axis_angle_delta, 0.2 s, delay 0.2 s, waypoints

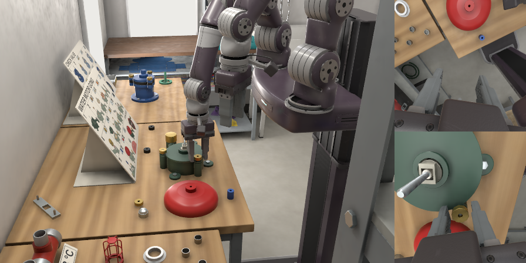R 351 54 931, 0 0 -100, -98 -19 1, 35. L 291 279 1160, 1 -1 -100, -62 -78 0, 54. Base. Camera 472 1158 1545, -10 -90 -43, -99 11 -1

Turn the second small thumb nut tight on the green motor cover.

right position: -0.1 0.0 0.0; rotation: 0.01 0.00 1.00 52.4
left rotation: -0.81 0.57 -0.09 0.3
base: 0.0 0.0 0.0
